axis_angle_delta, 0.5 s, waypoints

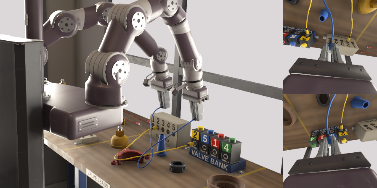R 512 -242 201, 22 -6 -97, 25 97 0, 14. L 554 -54 204, 22 -5 -98, 25 97 0, 14. Base. Camera -790 -1013 631, 76 61 -23, 64 -77 3

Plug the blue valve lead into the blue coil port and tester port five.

right position: 1.0 0.4 -8.9; rotation: 0.28 0.96 0.01 9.7; gripper: 0.0
left position: 1.2 0.2 -8.9; rotation: 0.17 0.98 0.02 1.7; gripper: 0.0
base: 0.0 0.0 0.0
